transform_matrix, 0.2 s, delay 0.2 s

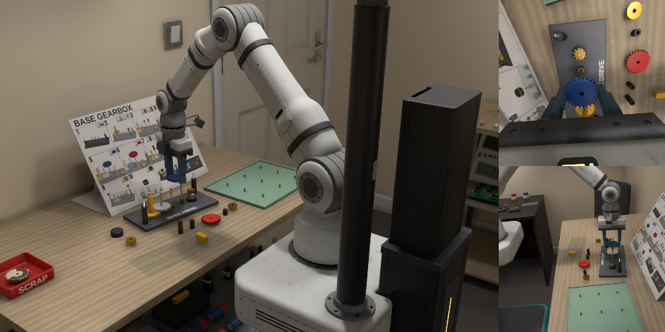R 635 -126 868, 0 0 -100, -99 15 0, 50. Base. Camera -466 941 1511, 57 -73 -37, -79 -61 0
matrix: -0.152 -0.988 -0.004 0.635 -0.988 0.152 0.000 -0.126 0.001 0.004 -1.000 0.868; gripper: 0.050
base: 0.000 0.000 0.000

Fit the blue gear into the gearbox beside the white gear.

matrix: -0.151 -0.989 -0.004 0.639 -0.989 0.151 -0.001 -0.106 0.001 0.004 -1.000 0.858; gripper: 0.040
